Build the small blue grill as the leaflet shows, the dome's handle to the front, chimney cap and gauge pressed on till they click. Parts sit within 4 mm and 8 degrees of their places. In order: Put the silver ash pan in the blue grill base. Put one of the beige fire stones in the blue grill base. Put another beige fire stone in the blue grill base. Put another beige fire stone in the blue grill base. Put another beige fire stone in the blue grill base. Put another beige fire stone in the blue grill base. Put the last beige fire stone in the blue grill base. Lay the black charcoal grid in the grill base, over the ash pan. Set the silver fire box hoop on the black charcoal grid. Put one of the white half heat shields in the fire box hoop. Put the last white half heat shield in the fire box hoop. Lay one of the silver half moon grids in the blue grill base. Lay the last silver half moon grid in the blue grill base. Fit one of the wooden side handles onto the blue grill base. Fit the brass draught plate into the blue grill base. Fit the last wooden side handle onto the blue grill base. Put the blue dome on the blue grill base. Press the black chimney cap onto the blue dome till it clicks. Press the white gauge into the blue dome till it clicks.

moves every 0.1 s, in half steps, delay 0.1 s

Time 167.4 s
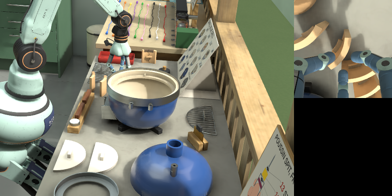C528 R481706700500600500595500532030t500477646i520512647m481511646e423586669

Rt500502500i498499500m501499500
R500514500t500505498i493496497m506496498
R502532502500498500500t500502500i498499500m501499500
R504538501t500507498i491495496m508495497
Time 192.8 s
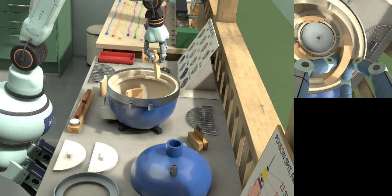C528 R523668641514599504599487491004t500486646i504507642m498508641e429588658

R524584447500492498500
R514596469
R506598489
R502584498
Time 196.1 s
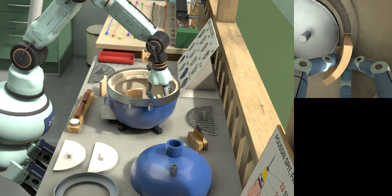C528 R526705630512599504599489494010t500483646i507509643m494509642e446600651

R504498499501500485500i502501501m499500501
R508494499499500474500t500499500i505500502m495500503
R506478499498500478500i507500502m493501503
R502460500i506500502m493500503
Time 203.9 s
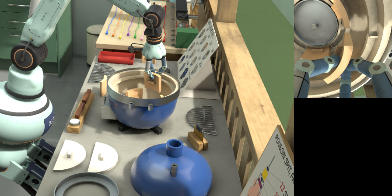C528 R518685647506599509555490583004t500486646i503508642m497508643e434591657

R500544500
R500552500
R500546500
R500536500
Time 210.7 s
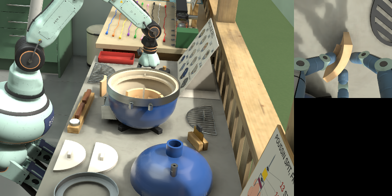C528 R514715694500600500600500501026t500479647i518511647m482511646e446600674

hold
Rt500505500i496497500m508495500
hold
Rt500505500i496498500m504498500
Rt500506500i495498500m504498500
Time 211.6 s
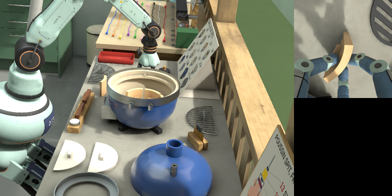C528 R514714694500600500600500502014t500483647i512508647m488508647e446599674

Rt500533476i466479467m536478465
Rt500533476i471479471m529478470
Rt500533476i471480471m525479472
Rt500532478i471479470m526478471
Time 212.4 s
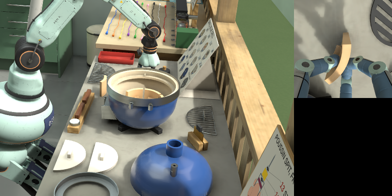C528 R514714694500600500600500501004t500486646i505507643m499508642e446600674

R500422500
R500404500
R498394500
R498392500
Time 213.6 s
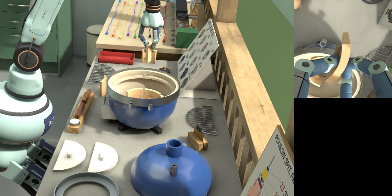C528 R515664674501600498596498473004t500486646i506507643m500508642e428588665

R503498408497538496500
R502500406497538496500
R505506407495536497500
R505512409495536497500
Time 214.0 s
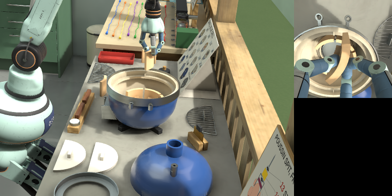C528 R515664653503600495585495448004t500486646i506507643m500508642e427587662

R505516407495538497500
R505518407497538494500
R505520407497536494500
R503526408495536495500
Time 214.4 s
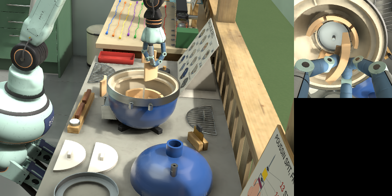C528 R516668633504600493567492426004t500486646i506507643m500508642e429589658

R502542416497534496500
R503558430497528496500
R504558455497518496500
R502546479498510498500
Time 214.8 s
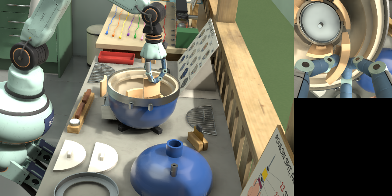C528 R517678616505599490548489413004t500486646i506507643m500508642e434591653

R499522494
R500508498
hold
Rt500531479
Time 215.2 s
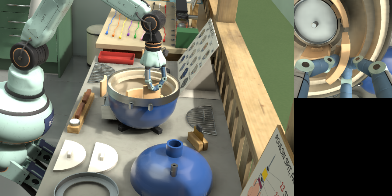C528 R517683614505599489546488412004t500486646i506507643m500508642e436593651

R500500502
R498504502502506498500
R498510500501514496500
R496512499501516494500
R496516499503514495500
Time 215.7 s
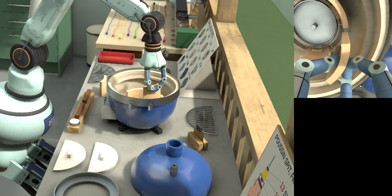C528 R516684614506599489541488410004t500486646i506507643m500507642e436593651

R498522500502508498500
R500534500
R502544500
R500552500
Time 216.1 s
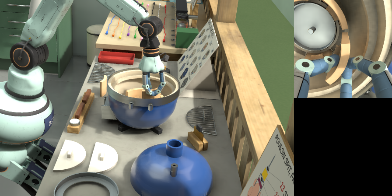C528 R516689614508599490534488407004t500486646i506507643m500507642e436593651

R500546500
R500532500
R500516502
hold
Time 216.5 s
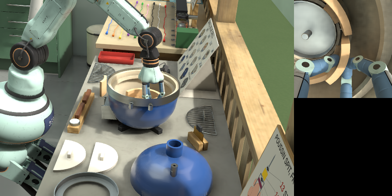C528 R516699614508599490535488407004t500486646i506507643m500507642e440595650

R500500500
hold
hold
R498502498502502498500
R498504498502504498500
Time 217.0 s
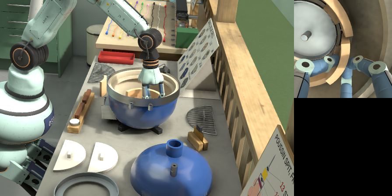C528 R516700614508599490534488407004t500486646i506507643m500507642e440595650

R498506500
R498510502
R498508502
R498506502
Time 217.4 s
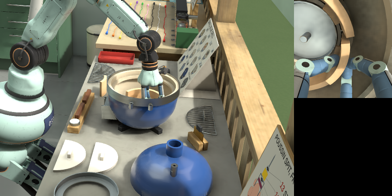C528 R516702614508599490533488406004t500486646i506507643m500507642e440596649

R498504502
R500504500
R502506500
R502510498
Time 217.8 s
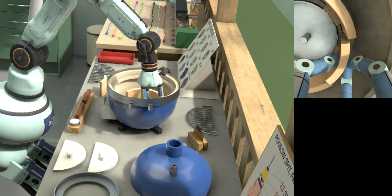C528 R516703615509599490533488406004t500486646i506507643m500507642e440596649

R500510498
hold
hold
hold
R500502500t500524486i476483479m521484480
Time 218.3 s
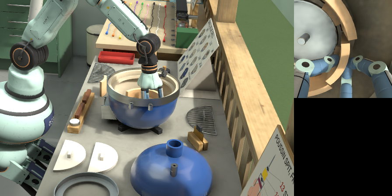C528 R516704614509599490533488406004t500486646i506507643m500508642e441596649

Rt500509496i491494494m508493494
Rt500499500i501500500m499500500
Rt500497500i502501500m497501500
Rt500496500i503502500m496501500
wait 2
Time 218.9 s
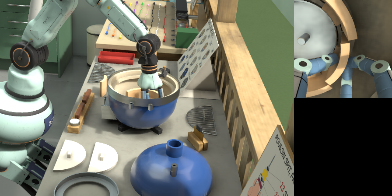C528 R516705614509599490533488406011t500482646i509508644m497509642e441596649

Rt500500499i502501500m495501501
R502500500498500498500t500501500
R503498495487500494500
R502494491475500488500i502501501
R503476495482500489500
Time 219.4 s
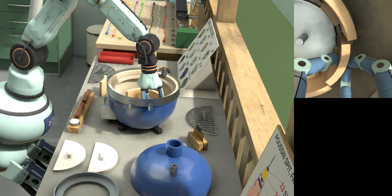C528 R516705614510598486533483407013t500482646i511508644m492510643e441596650

R502456500
R500434500
R498418502500500502500t500499500i501500501m497500501
R487408517501494504500i503500501m495500502
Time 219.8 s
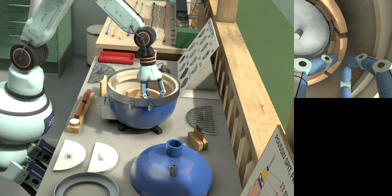C528 R517695613515596478532474409015t500482646i512509644m491511643e435592653

R476410537501486506500i504500501m494499502
R461432560501478508500i503500501m495499502
R450460579502470512500i502501501m496500501
R443486588502466512500m497500501
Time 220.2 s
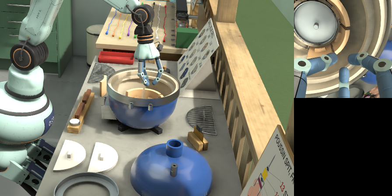C528 R511677621514597480541476412019t500481646i515509646m486510645e424586657

R440500593504466511500i501500501
R439506595507464513500
R439508595507464513500
R439508595506464511500
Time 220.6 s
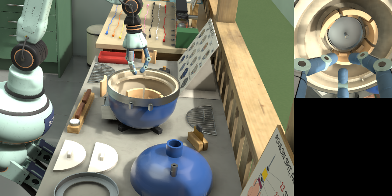C528 R499675641510598485564482426022t500481646i517510647m483510646e411582662

R440508593506464511500
R440510593506464511500
R440514593508464511500
R442526590508464509500
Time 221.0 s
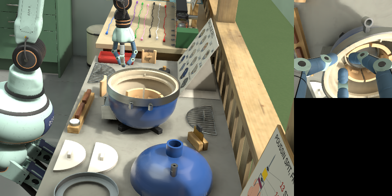C528 R486677661506599490583489445022t500481646i517509647m483510646e401580662

R443540586508466509500
R451560574507472507500
R459580565507476505500
R463588560505476505500
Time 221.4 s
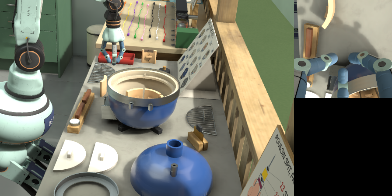C528 R474685680503600495594496467022t500481646i517509647m483510646e399580660

R467584553505478505500
R475568539505484503500
R482550526504490501500
R490528512
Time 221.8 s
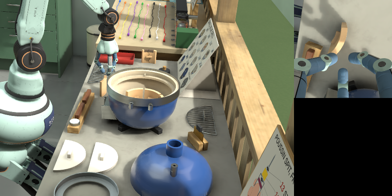C528 R467702691500600498598499481022t500481646i517509647m483510646e408582663

hold
hold
hold
R500518502t500498500i502501499m498501500
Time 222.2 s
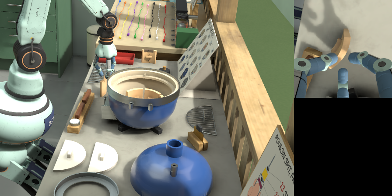C528 R466706693500600499599500483022t500481646i517509647m483510646e410582663

R500536502i502501499
R502540502502500502500i501501500
R500534500
R500520500
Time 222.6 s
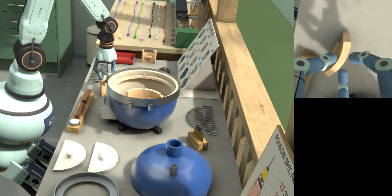C528 R466712693500600500599500483025t500479646i518510646m482510646e415583666

hold
R500500500
hold
Rt500506500i496497500m504498500
Rt500510500m509495500
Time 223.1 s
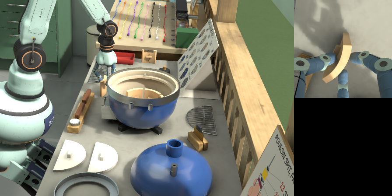C528 R466714693499600501599501483026t500479646i518510647m482511646e417584666

Rt500505500i495497500
Rt500502500i495497500m504498500
Rt500507496i490495495m507495495
Rt500521488i477486483m521487484
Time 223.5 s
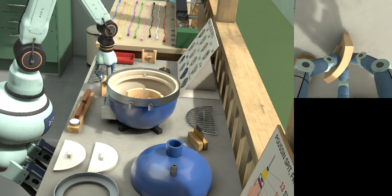C528 R466714693499600501599501483015t500484647i514508647m487508647e417584666

Rt500531478i467480469m532480470
Rt500533476i470479470m531479470
Rt500534476i477478476m524478475
Rt500532478i475479474m527479472
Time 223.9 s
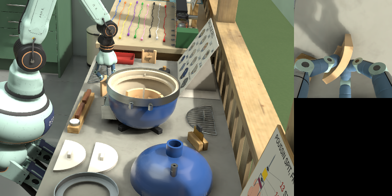C528 R466714693499600501599501483004t500486646i502508641m496508642e417584666

hold
Ri475479473m527479471
hold
R500496500
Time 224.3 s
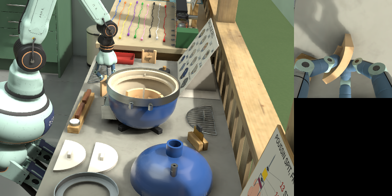C528 R466714693500600501599501483004t500486646i502508642m496508643e417584666

R500476498500504500500
R502454491500510500500
R506438480500528502500
R512428469498546502500
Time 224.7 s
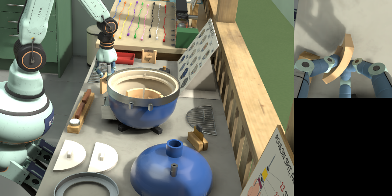C528 R467709692500600501598500480004t500486646i502508641m496508643e413583665

R515424461498558502500
R518420454499566504500
R517416452499570504500
R519414452497570505500
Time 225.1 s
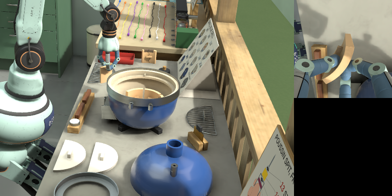C528 R469693684498600501582502442004t500486646i502508641m496508643e402581661

R519416452497568505500
R518420454496568503500
R518426456494564503500
R516438458495560505500
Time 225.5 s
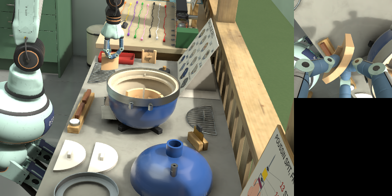C528 R473674673496600501541503409004t500486646i502508641m496508643e395580660

R517458460496556503500
R515472461496556503500
R515484461494558503500
R517496462494556503500
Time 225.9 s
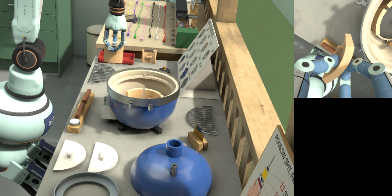C528 R477664664495600501497501400004t500486646i502508641m496508643e395580662

R516500458494560503500
R518500456494562503500
R518500454494566503500
R520500454493568503500
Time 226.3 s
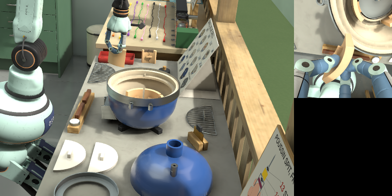C528 R480663655492600501453497412004t500486646i502508641m496508643e400580663

R518500456493564503500
R516500458494560501500
R515502461494558501500
R515506461493558503500
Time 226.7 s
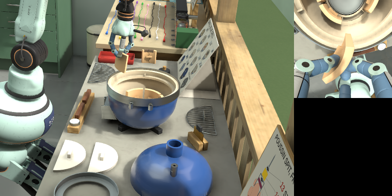C528 R484664645491600501417493445004t500486646i502508641m496508643e406581663

R517518460493558503500
R517532460494556501500
R514554465494548501500
R509572472494540501500
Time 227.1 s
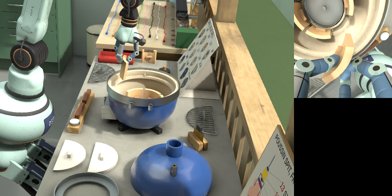C528 R487668636489599501402489485004t500486646i502508641m496508643e413583661

R506568487496522501500
R501550496
R500526500
R500506500500500500500
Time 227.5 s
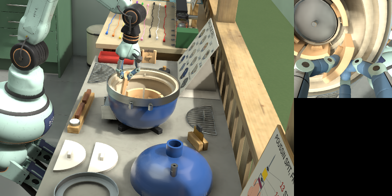C528 R489682632488599500401488504004t500486646i502508641m496508643e420585658

hold
hold
R502510498500494498500
R503522495502490500500
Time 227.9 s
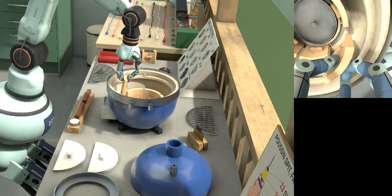C528 R489683632488599500401488504004t500486646i502508641m496508643e420585658

R502530498502492500500
R502534500
R500544500
R500552500
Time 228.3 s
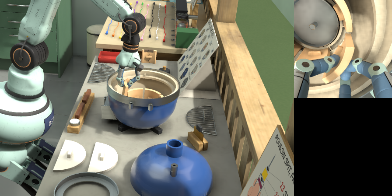C528 R489690632489599500401489499004t500486646i502508641m496508643e423586657

R500546500
R500532500
R500518500
hold
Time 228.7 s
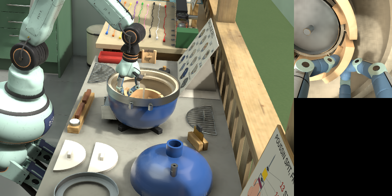C528 R489699632488599501401488499004t500486646i502508641m496508643e427588656

hold
hold
R500500500
R498502502498500500500
R498506502
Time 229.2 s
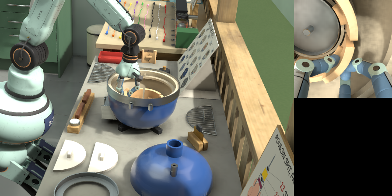C528 R489700632489599500401489499004t500486646i502508641m496507643e428588656

R500508502
R502508500
R504506499
R504506499
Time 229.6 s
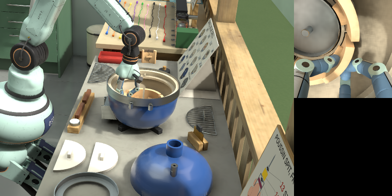C528 R489702632488599500401488499004t500486646i502508641m496507643e429588656

R502506500
R500506500
R498508500
R498510500
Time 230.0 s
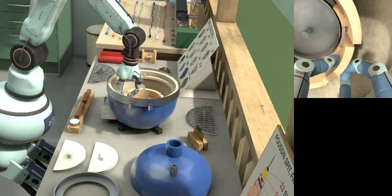C528 R489703632488599500401488499004t500486646i502508641m496508643e430589655

R500508500
hold
R500500500
hold
hold
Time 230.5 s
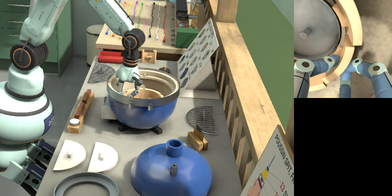C528 R489704632489599500401489499004t500486646i502508641m496508643e430589655

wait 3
Rt500526483i479483479m523483478
Rt500511495i491493494m510493493
Rt500499500i501500500m499500500
Rt500497500i503501500m498501500
Rt500497500i503501500m497501500
hold
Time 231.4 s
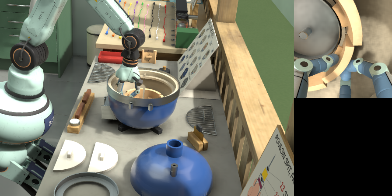C528 R489704632489599500401489499008t500483646i503509642m494509643e430589655

hold
hold
R500500500500500502500t500499500i505500502m497500501
R496498501501500514500i507501503m495500502
R492496500501500526500t500498500i508501503m494500502
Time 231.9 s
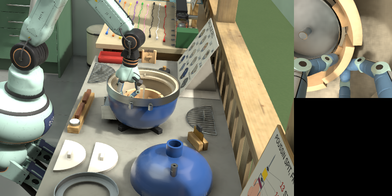C528 R489704632488599500401488499012t500483646i506510642m491509644e430589655

R494480499500500522500i507500502m495501502
R498460500
R498436500500500502500i502499501
R498422502i501500501
